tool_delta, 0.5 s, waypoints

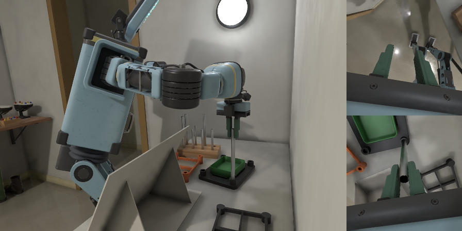R 210 237 774, -1 100 0, 78 0 -63, 15. L -81 163 1401, 0 100 1, 27 1 -96, 36. Base. Camera 1176, -1 19 98, 100 6 0

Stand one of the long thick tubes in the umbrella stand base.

R500500513500500500485 B500500500
